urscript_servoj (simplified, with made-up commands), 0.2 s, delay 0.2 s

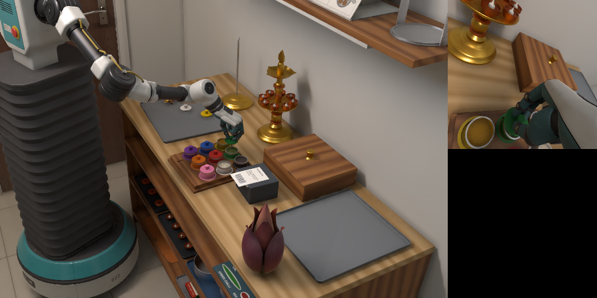R joints -17 61 81 28 -47 65, 344 -668 893, 0 0 -100, 60 -80 0, 5, tips 15 35 124, 24 54 126, 6 58 125, -10 43 56, -22 41 51. Torso joints 447. Base. Camera -891 -1726 1924, 62 55 -56, 67 -74 2
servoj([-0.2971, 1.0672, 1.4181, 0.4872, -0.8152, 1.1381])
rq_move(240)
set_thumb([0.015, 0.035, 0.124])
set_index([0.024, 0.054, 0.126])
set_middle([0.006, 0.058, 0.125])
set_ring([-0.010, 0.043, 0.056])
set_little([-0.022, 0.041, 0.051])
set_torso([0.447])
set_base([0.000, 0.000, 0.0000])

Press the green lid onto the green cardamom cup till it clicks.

servoj([-0.2930, 1.0596, 1.3846, 0.4700, -0.8256, 1.1735])
rq_move(255)
set_thumb([0.017, 0.050, 0.119])
set_index([0.022, 0.045, 0.122])
set_middle([0.005, 0.049, 0.121])
set_ring([-0.010, 0.042, 0.056])
set_little([-0.021, 0.041, 0.051])
set_base([0.000, 0.000, -0.0001])
